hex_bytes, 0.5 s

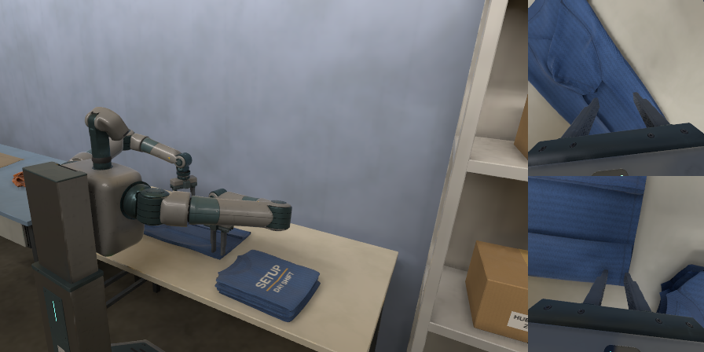R -168 839 1399, -1 100 0, 89 0 -46, 38. L -382 768 1694, 0 100 0, 79 0 61, 80. Base. Camera 1664, 1 32 95, 100 -5 0

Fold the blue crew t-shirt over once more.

800800800800800800B3E6A18FC80A8037FF8D2652800800800
